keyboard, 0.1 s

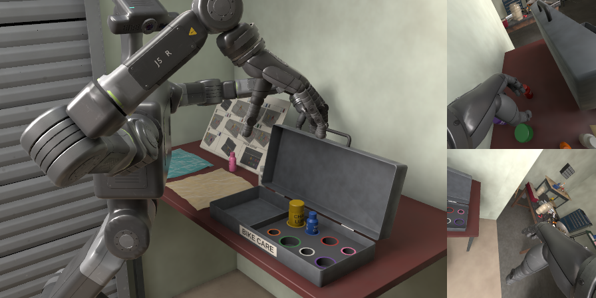R 92 248 776, 0 100 0, 100 0 2, 96, tips 15 -12 123, 21 106 124, 4 106 125, -13 107 122, -28 104 102. L 281 569 1628, -16 97 -20, -78 0 62, 42, tips 16 -18 125, 23 -75 125, 7 -75 125, -10 -40 66, -21 -39 59. Base. Camera 736, -1 34 94, 100 2 0

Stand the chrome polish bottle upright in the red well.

L> d16 f9 s13 e1 x1
